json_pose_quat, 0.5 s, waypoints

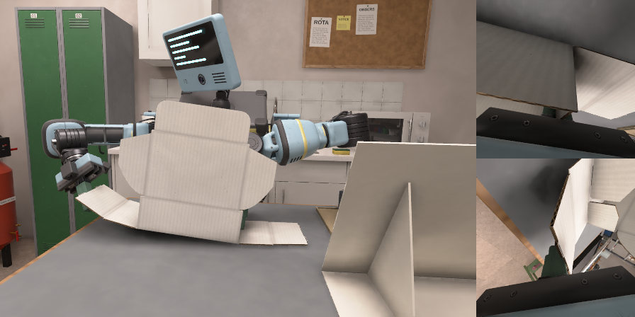R 578 -273 65, 52 48 -70, 1 82 57, 0. L 554 95 23, 51 -10 -85, -2 99 -13, 2. Base. Camera 1279 123 300, -99 -5 -15, -5 100 2
{"right": {"position": [0.578, -0.273, 0.065], "rotation": [0.259, 0.086, 0.918, 0.288], "gripper": 0.000}, "left": {"position": [0.554, 0.095, 0.023], "rotation": [0.263, -0.027, 0.963, -0.058], "gripper": 0.002}, "base": [0.000, 0.000, 0.000]}

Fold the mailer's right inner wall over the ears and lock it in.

{"right": {"position": [0.579, -0.221, 0.106], "rotation": [0.259, 0.084, 0.920, 0.280], "gripper": 0.015}, "left": {"position": [0.554, 0.091, 0.021], "rotation": [0.267, -0.010, 0.964, 0.001], "gripper": 0.000}}
